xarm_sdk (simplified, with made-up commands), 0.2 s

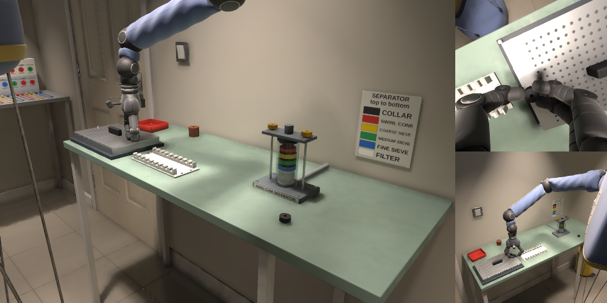R 703 -145 894, 0 1 -100, 89 46 0, 13, tips 0 -21 158, 15 11 159, -15 18 160. Base. Camera -481 -652 1267, 94 12 -32, 13 -99 0
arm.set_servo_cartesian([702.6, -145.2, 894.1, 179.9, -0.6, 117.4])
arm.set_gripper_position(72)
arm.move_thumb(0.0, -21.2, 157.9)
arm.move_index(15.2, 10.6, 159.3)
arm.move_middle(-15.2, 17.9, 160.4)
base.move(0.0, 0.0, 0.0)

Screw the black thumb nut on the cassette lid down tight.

arm.set_servo_cartesian([703.7, -146.3, 894.8, 180.0, -0.6, 116.9])
arm.set_gripper_position(0)
arm.move_thumb(0.0, -9.8, 151.9)
arm.move_index(15.2, 6.9, 157.0)
arm.move_middle(-15.2, 3.4, 153.4)
